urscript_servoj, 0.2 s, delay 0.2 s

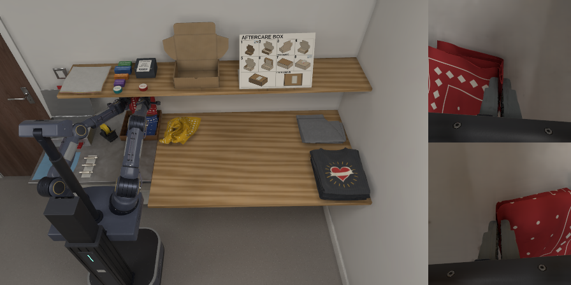R joints -4 57 -6 58 -122 7 18, 836 -196 1034, 92 3 -38, -38 0 -93, 4. L joints -17 80 18 32 -102 30 -16, 849 -44 1014, 93 -4 -37, 37 0 93, 4. Torso joints 518. Base. Camera -845 -709 2449, 66 3 -75, 1 -100 -3
servoj([-0.0780, 1.0007, -0.0980, 1.0156, -2.1250, 0.1158, 0.3220]) # right
rq_move(246) # right
servoj([-0.2994, 1.4033, 0.3158, 0.5519, -1.7795, 0.5292, -0.2786]) # left
rq_move(246) # left
set_torso([0.518])
set_base([0.000, 0.000, 0.0000])

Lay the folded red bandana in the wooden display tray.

servoj([0.0391, 0.9744, 0.1035, 1.1609, -2.3204, 0.2278, 0.3742]) # right
rq_move(253) # right
servoj([-0.2754, 1.3681, 0.3081, 0.7189, -1.8842, 0.5573, -0.1192]) # left
rq_move(253) # left
